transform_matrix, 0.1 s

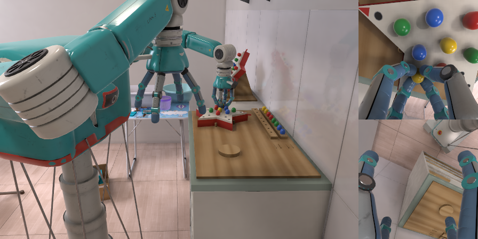R 393 -145 247, 0 0 -100, 1 100 0, 126, tips 0 -73 123, 72 0 123, 0 72 123, -72 0 123. L 399 461 61, -1 0 -100, -10 -99 0, 12, tips 0 12 123, 13 0 123, 0 -13 123, -13 0 123. Base. Camera 603 -685 436, -31 88 -36, 95 32 -2
right matrix: -1.000 0.008 -0.001 0.393 0.008 1.000 0.000 -0.145 0.001 0.000 -1.000 0.247; gripper: 0.126; thumb: 0.000 -0.073 0.123; index: 0.072 0.000 0.123; middle: 0.000 0.072 0.123; ring: -0.072 0.000 0.123
left matrix: 0.995 -0.102 -0.006 0.399 -0.102 -0.995 -0.001 0.461 -0.006 0.001 -1.000 0.061; gripper: 0.012; thumb: 0.000 0.012 0.123; index: 0.013 0.000 0.123; middle: 0.000 -0.013 0.123; ring: -0.013 0.000 0.123
base: 0.000 0.000 0.000

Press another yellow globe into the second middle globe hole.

right matrix: -1.000 0.008 -0.001 0.394 0.008 1.000 0.000 -0.145 0.001 0.000 -1.000 0.247
left matrix: 0.995 -0.103 -0.008 0.400 -0.103 -0.995 0.000 0.461 -0.008 0.001 -1.000 0.061; gripper: 0.015; thumb: 0.000 0.014 0.123; index: 0.015 0.000 0.123; middle: 0.000 -0.016 0.123; ring: -0.015 0.000 0.123
